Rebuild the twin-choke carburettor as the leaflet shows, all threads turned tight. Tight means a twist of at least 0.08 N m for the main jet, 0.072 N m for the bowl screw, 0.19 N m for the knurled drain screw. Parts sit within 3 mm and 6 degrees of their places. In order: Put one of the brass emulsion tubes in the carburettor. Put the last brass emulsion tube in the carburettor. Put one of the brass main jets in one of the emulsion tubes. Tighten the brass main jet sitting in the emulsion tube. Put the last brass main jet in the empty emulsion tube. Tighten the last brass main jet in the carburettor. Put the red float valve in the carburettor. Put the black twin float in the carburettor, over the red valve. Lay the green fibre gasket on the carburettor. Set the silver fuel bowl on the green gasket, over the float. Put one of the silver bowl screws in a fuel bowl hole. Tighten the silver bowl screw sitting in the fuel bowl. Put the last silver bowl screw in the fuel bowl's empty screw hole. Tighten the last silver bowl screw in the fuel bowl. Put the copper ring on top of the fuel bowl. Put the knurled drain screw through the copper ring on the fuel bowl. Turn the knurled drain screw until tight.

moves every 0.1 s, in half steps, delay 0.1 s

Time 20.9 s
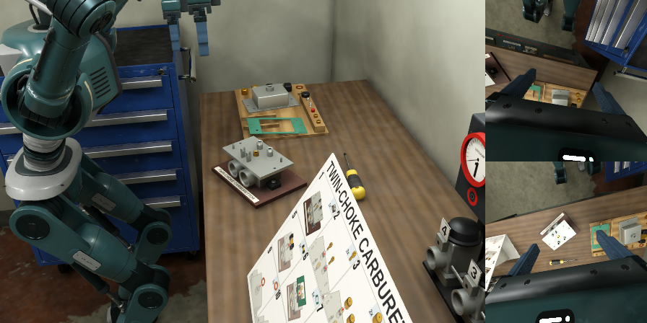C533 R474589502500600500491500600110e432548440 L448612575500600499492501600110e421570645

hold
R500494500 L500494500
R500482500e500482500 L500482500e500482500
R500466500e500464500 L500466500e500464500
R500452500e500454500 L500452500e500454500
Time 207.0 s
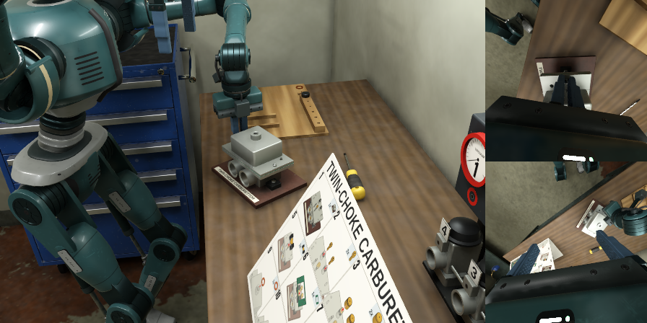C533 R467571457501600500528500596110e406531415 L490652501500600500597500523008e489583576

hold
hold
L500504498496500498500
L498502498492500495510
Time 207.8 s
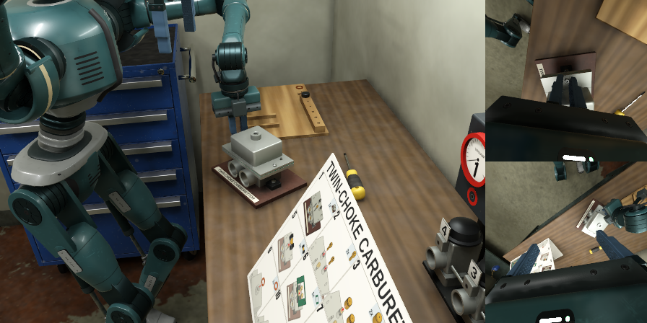C533 R467571457501600500528500596110e406531415 L489651501503600497597498525013e489583577

L500504498496392504500e500496500
L500504498496386502500
L500504498496386502500
L500504498496386502500
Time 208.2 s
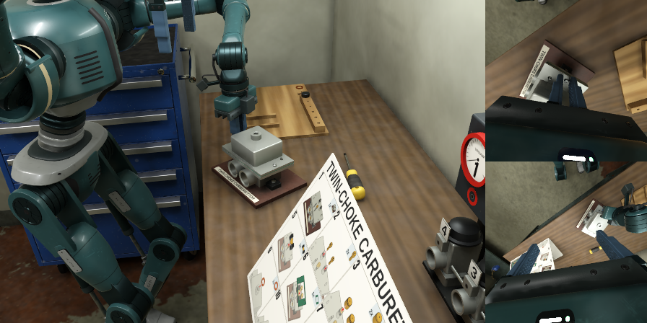C533 R467571457501600500528500596110e406530415 L489651501503600496552502586013e489582577

L502504498496388504500
L500504498496388504500
L500504498496386502500e500498500
L500504498498386502500
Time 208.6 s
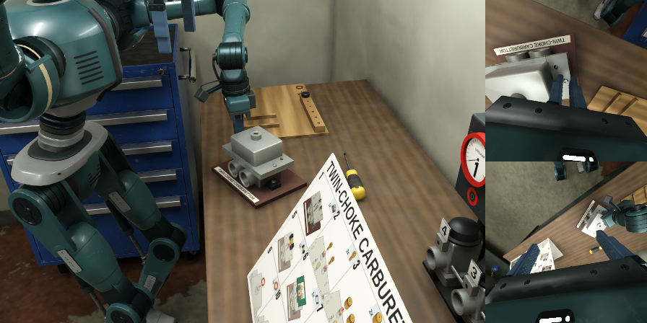C533 R467571457501600500528500596110e406530415 L489651501502600496472504596013e489583578

L500504498496386504500
L498504498496386504500
L498504498496388502500e500500500
L500504496496386502500
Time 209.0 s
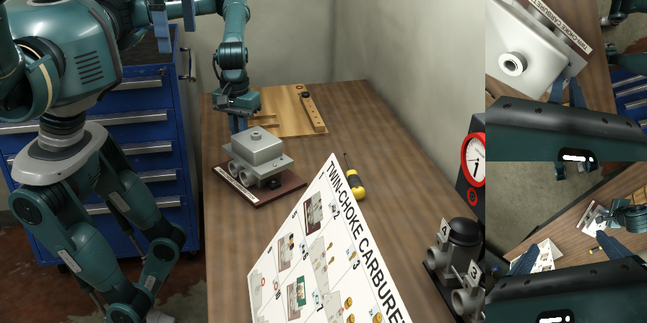C533 R467571457501600500528500596110e406530415 L489651501502600497411503545013e489583578

L500504496496386502500
L500504498496388502500e500500500
L500504498496388502500
L500504498496388502500
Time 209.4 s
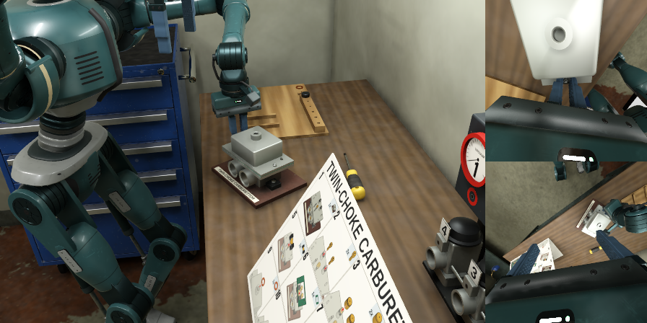C533 R467571457501600500528500596110e406530415 L489651501502600497407501464013e489583577

L502504498496388502500e500498500
L502504498496386502500
L502504498496386502500
L502504498496386502500
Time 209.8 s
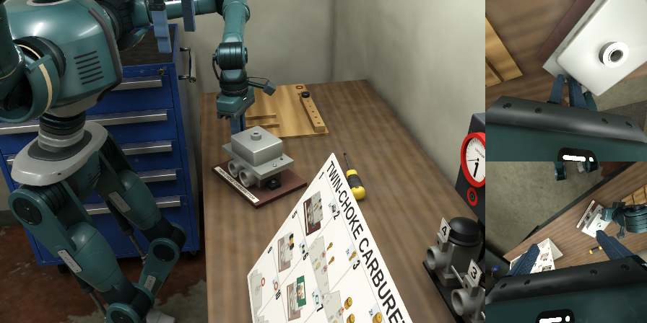C533 R467571457501600500528500596110e406530415 L489651501502600496463497407013e489582577

L500504500498388502500
L500504498498394502500e500496498
L500504498498432502500
L500504498498476502487
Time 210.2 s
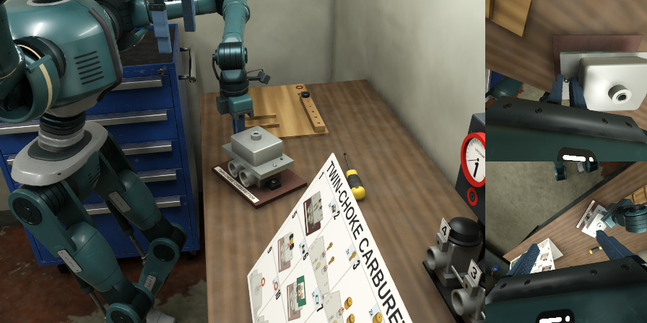C533 R467571457501600500528500596110e406530415 L489651501503600497539496408013e489582577

hold
L500504498500500500500
hold
L500504498500526498500
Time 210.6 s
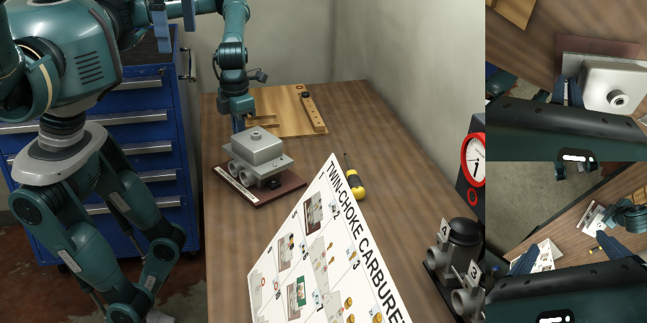C533 R467571457501600500528500596110e406530415 L489651501502600497543496410008e489582577

L500504498502570498500
L500504498502602498500
L502504498502612498500
L502504498502616498500
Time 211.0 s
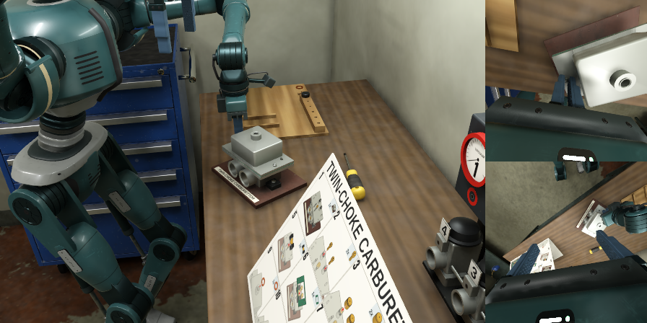C533 R467571457501600500528500596110e406530415 L489651501502600497492497400008e489582577

L500504498502614496500e500498502
L500504496502614496500
L500504496502618496500
L500504496502618496500
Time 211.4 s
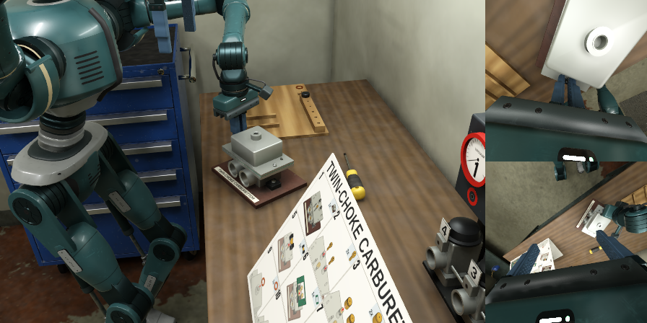C533 R467571458501600500528500596110e406530415 L489651501502600497422500438008e489582577

L500504496502614496500
L500504496502614498500
L498504496502618498500e500498500
L498504496502616498500
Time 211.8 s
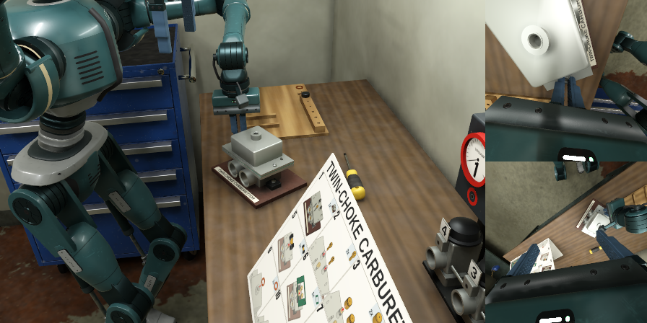C533 R467571457501600500528500596110e406530415 L490651501502600497401503516008e489583578

L498504496502616498500
L498504496502616496500
L498504496502616496500
L498504496502616498500
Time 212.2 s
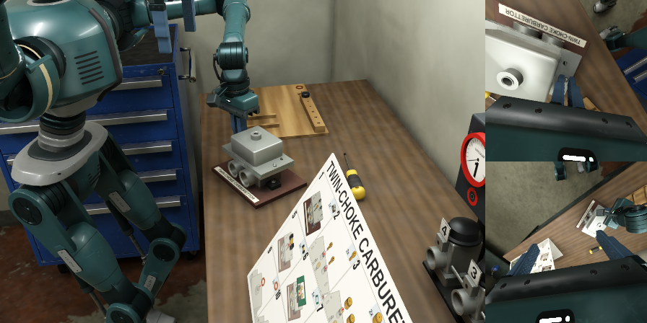C533 R467571457501600500528500596110e406530415 L490651501503600497444504583008e489583578

L496504498502616498500e500498500
L496504498502614498500
L496504498504616498500
L496504498504618498500
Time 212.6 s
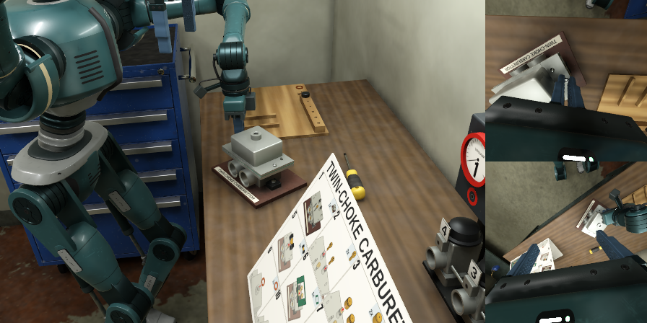C533 R467571457501600500528500596110e406530415 L490651501502600496524503597008e489582578

L496504498504616498500
L498504498502614498500
L498504500502614498500
L498504500502592498500e500496500
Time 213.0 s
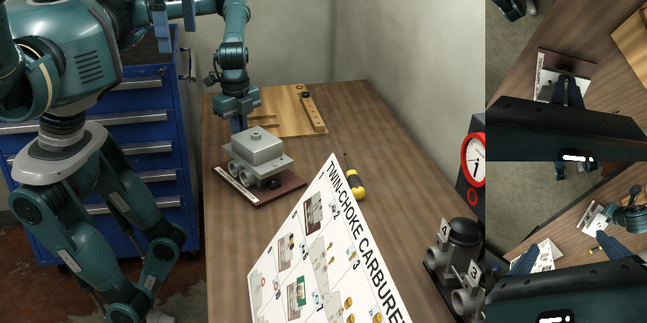C533 R467571457501600500528500596110e406530415 L490651501502600496588500548008e489583578

L498504500502548498500
hold
hold
hold
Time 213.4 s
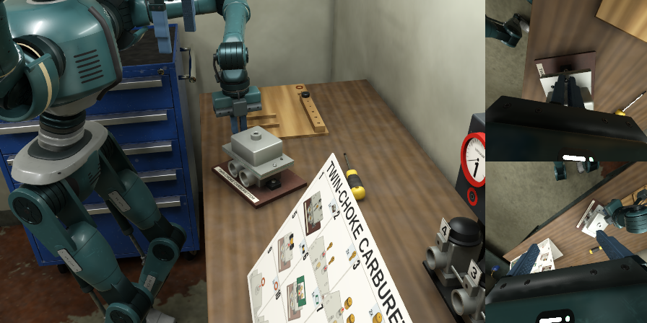C533 R467571457501600500528500596110e406530415 L490651501502600496598499519008e489582578

L498504500500502500510
L498504500500502500505
hold
hold
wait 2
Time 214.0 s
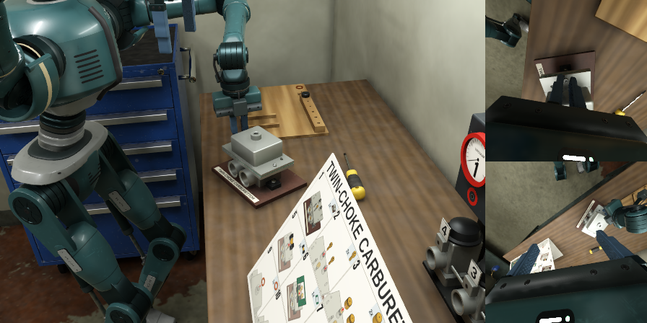C533 R467571457500600500528500596110e406530415 L490651501502600496598499519012e489582578

L496504500500476500500
L496504500500432502500
L498504498498400502500
L500504498496392502500
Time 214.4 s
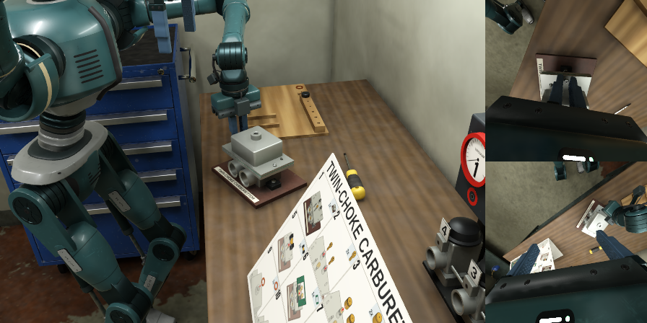C533 R467571457501600500528500596110e406530415 L489651501502600497587500549013e489582577

L502504498496388502500e500500504
L502504498496388502500
L502504498496386502500
L502504498496386502500
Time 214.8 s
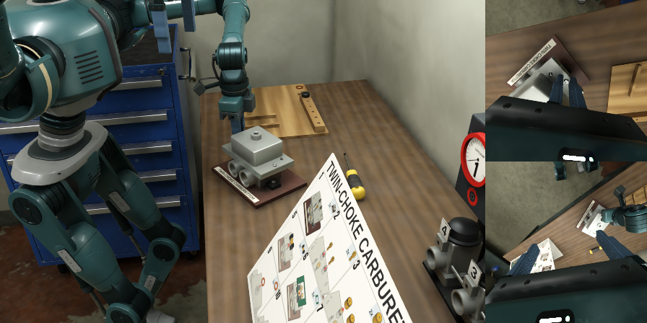C533 R467571457501600500528500596110e406530415 L489651501502600497524503597013e489583577

L500504498496386502500e500498502
L502504498496388502500
L500504498496388504500
L500504498496388504500
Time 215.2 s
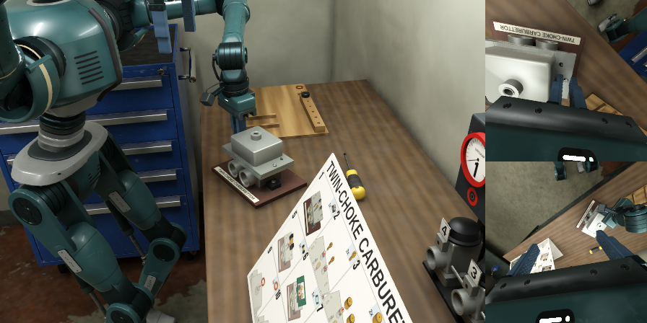C533 R467571457501600500528500596110e406530415 L489651501503600497444504583013e489582577

L500504498496388502500e500498500
L500504498496386502500
L500504498496388502500
L500504498496388502500
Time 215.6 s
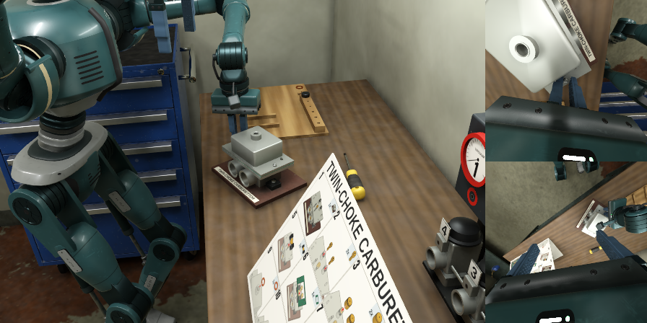C533 R467571457501600500528500596110e406530415 L489651501502600497401502515013e489582577

L500504498496386502500e500500500
L500504498496386502500
L502504496496386502500
L502504498496386502500
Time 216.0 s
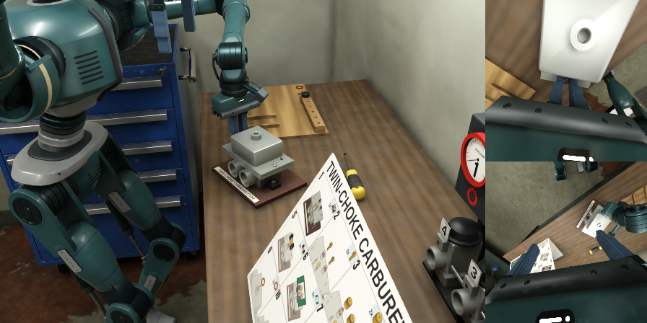C533 R467571457501600500528500596110e406530415 L489651501502600497422499437013e489582577

L502504498496388502500e500498500
L500504498496388502500
L500504498498388502500
L500504500498388502500
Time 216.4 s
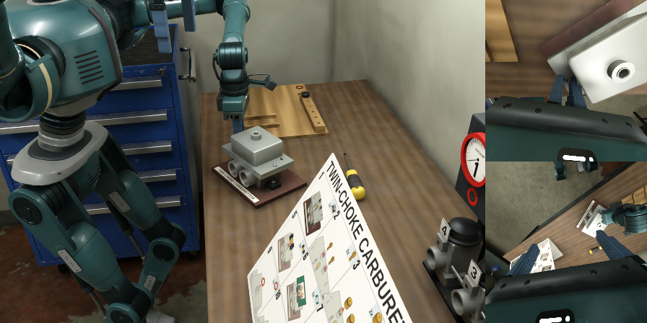C533 R467571457501600500528500596110e406530415 L489651501502600496503496400013e489582577

L502504498498410502487
L502504498498456502500
L500504498
hold
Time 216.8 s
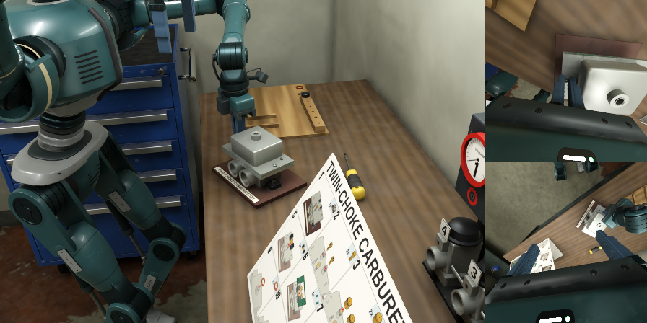C533 R467571457501600500528500596110e406530415 L489651501502600497543496410008e489583577

L500504498500524500500
L500504498500568498500e500496502
L500504498502602498500
L500504498502616496500
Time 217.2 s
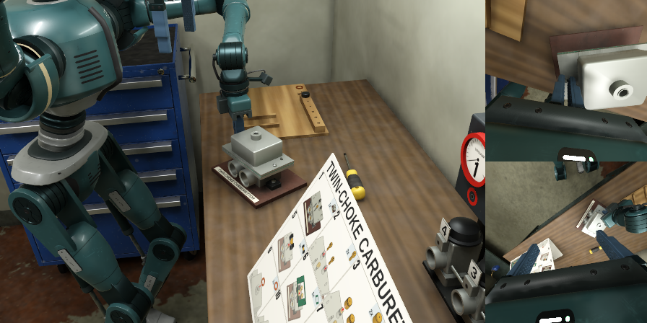C533 R467571457501600500528500596110e406530415 L489651501502600496513496401008e489582577

L500504498502614496500
L500504498502616498500
L500504498502616498500
L500504496502614496500
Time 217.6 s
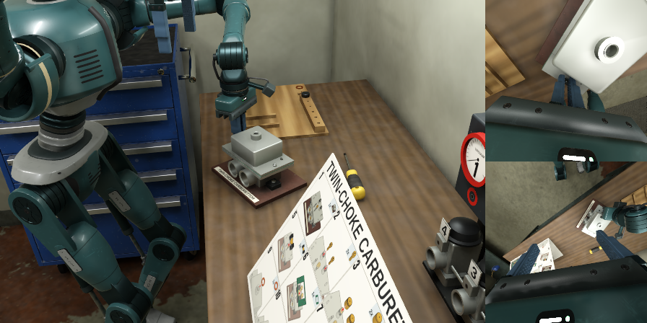C533 R467571457501600500528500596110e406530415 L489651501502600496436498423008e489583578

L500504496502616496500
L500504496502618496500e500498498
L500504496502616496500
L498504496502614496500
